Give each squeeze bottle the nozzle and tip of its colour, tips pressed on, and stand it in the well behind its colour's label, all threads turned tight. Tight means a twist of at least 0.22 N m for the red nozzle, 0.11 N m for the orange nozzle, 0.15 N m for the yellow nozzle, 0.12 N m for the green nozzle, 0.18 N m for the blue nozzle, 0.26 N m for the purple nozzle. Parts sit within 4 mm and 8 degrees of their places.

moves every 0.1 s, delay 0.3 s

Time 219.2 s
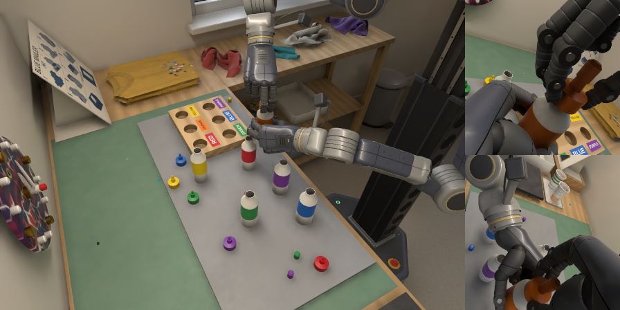C545 R518616409502600500493500400024t514527624i524565625m506566625r490543556l478542551e527562512 L517636414471537588595499532018t515471623i524440625m507437625r490457556l478458551e627648365

R502501499500535501500e488510483 L501499499499479500500
R502500499499536501500 L501499499500478500500
R502500499500537500500 L500499498500477500500
R502500498500539500500 L500499498499476500500
R501500498500544500500e484487449 L500500498499472500500
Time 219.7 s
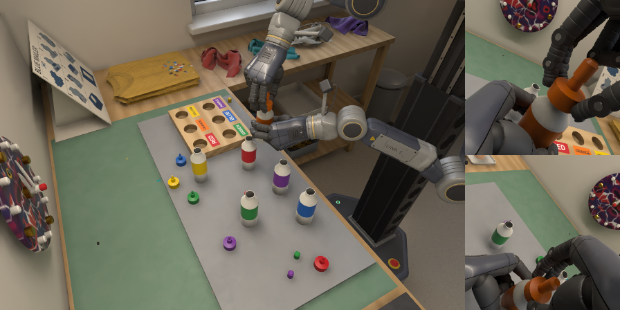C545 R518617409501600499427500431024t514527624i524565625m506566625r490543556l478542551e523564506 L515636413435537566571499570018t516471624i523439625m507437625r490457556l478458551e635650374

R501500498500549501500 L499499498500469500500
R502500498501551501500e492483439 L499499498500468500500
R502500499501551500500t506533487i497481493m500485494e502474442 L500499498499468500500
R502499499500551500500e507475450 L500498498499467500500
R503499499500549500500e509480459 L500497499500469500500
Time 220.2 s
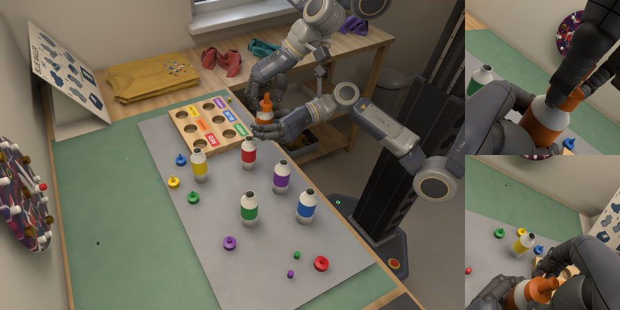C545 R518617409500600498400500499024t514527624i524565625m506566625r490543556l478542551e517559485 L514636411412537530532499595018t516471624i523439625m507437625r490457556l478458551e623648373

R502500499500541500500e507489469 L501497500500474499500e473483536
R502500498500530500500e505494480 L501498499499480499500e487488533
R503501498499516500500 L501499500
L501499500500497499500t501487496m499507497
hold
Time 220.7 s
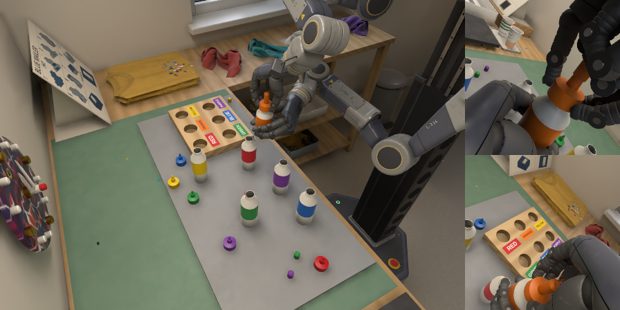C545 R518617409498600500434499575024t515527624i524565625m506566625r490543556l478542551e520548461 L513636409409536481479499598017t517470624i523439625m507437625r490457556l478458551e600640387

R502500498
Rt504523493i498488496m500490496
Rt501505499i499497499m500497499
Rt500499500i500501500m500501500 Lt500488497i500509497
Rt500498500i500502500m500502500
Rt500497500i500503500m500503500
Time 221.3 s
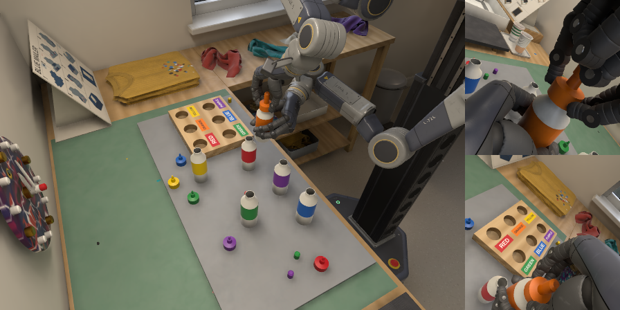C545 R518617409498600500441499580025t515526624i524566625m506566625r490543556l478542551e520547459 L513636409410536476474499597017t517470623i523438625m506437625r490457556l478458551e599638391

Rt501495500i500505500m500504500r500499501l500500501
Rt501494500i500507500m500506500r500498503l500499504
Rt500497500m501506500r500499503l500499503
Rt500499500i500502500m501505500r500499506l501498505 Lt500487497i499506498
Ri500499500m501500500l500500503
